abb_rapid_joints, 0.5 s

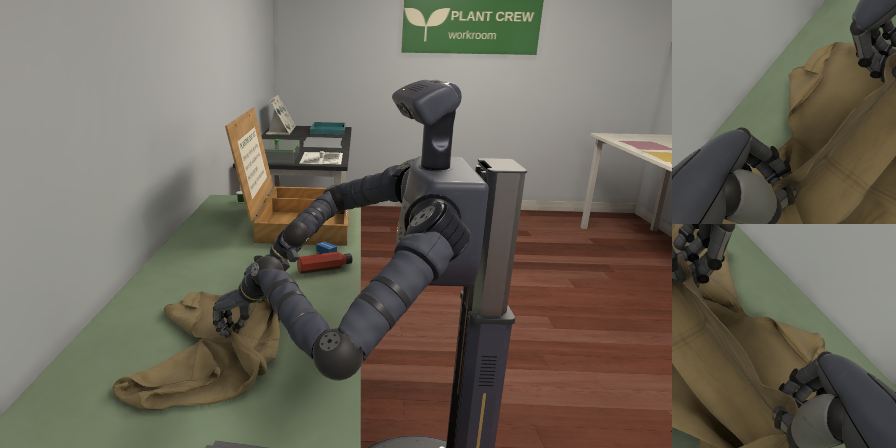R joints 61 41 -83 116 29 -71 69, 513 -95 865, 5 1 -100, 98 20 5, 0, tips 17 46 121, 21 59 125, 4 55 123, -13 54 122, -28 56 109. L joints 48 39 -60 111 36 -68 38, 540 105 882, 4 -1 -100, -91 41 -5, 0, tips 17 -45 122, 21 -59 126, 4 -56 125, -12 -50 121, -27 -53 109. Torso joints 697. Base. Camera 263 1288 1588, 2 -94 -33, -100 -3 2
T_ROB_R: MoveAbsJ [61.2,40.9,-83.2,115.6,28.6,-71.0,68.9], vmax, fine, tool0;
T_ROB_R: g_MoveTo 0.0;
T_ROB_R: Set_thumb [16.6,46.1,120.6];
T_ROB_R: Set_index [21.1,58.9,124.8];
T_ROB_R: Set_middle [3.7,54.9,123.2];
T_ROB_R: Set_ring [-12.6,54.4,121.9];
T_ROB_R: Set_little [-28.0,56.0,108.9];
T_ROB_L: MoveAbsJ [47.6,39.3,-60.0,110.7,36.5,-68.4,37.9], vmax, fine, tool0;
T_ROB_L: g_MoveTo 0.0;
T_ROB_L: Set_thumb [17.0,-44.6,122.0];
T_ROB_L: Set_index [21.3,-59.3,126.3];
T_ROB_L: Set_middle [4.1,-55.9,125.1];
T_ROB_L: Set_ring [-12.3,-50.4,121.1];
T_ROB_L: Set_little [-27.2,-53.1,109.3];
Set_torso [697.0];
Set_base [0.0,0.0,0.0];

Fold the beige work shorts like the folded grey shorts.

T_ROB_R: MoveAbsJ [60.2,39.4,-83.4,108.3,28.5,-64.4,65.3], vmax, fine, tool0;
T_ROB_R: g_MoveTo 0.4;
T_ROB_R: Set_thumb [17.7,57.0,115.5];
T_ROB_R: Set_index [20.3,47.9,120.7];
T_ROB_R: Set_middle [4.0,54.1,122.6];
T_ROB_R: Set_ring [-12.5,54.7,121.2];
T_ROB_R: Set_little [-28.0,55.9,108.9];
T_ROB_L: MoveAbsJ [46.6,36.1,-60.6,101.0,34.6,-62.6,35.6], vmax, fine, tool0;
T_ROB_L: g_MoveTo 0.5;
T_ROB_L: Set_thumb [17.9,-59.5,115.0];
T_ROB_L: Set_index [20.1,-43.3,120.3];
T_ROB_L: Set_middle [4.1,-49.9,122.1];
T_ROB_L: Set_ring [-12.3,-50.5,121.1];
T_ROB_L: Set_little [-27.1,-53.0,109.3];
